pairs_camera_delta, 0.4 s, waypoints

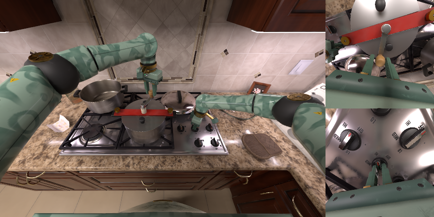R 202 114 680, 0 71 71, -51 61 -61, 13. L -59 -83 555, 0 71 71, -88 -34 34, 31. Base. Head 0 45. Camera 596, 0 -71 -71

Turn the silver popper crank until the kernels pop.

R: position x=+2 y=-1 z=+1 rotation rx=-0.1 ry=+0.3 rz=+0.3 grip=-13 | L: position x=+40 y=+35 z=-35 rotation rx=+0.1 ry=+34.5 rz=+34.6 grip=-1 | base forward=+0 left=+0 turn_left=+0.0 | head pan=+0.2 tilt=+0.0
